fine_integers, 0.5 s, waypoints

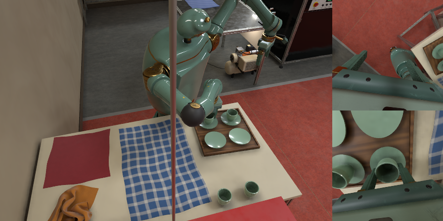R 324 -74 859, 0 0 -100, -61 -79 0, 56. L 390 373 1031, 1 0 -100, 0 -100 0, 110. Base. Camera 734 -900 1774, -47 55 -69, 77 64 -2
32358,-7447,85865,-29721,10058,60,5618,39030,37267,103055,31404,-19,84,11000,0,0,0

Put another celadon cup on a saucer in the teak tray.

32285,-7518,85724,-29709,10050,-81,8218,38987,37262,103081,31414,-3,-2,11000,28,-1,1
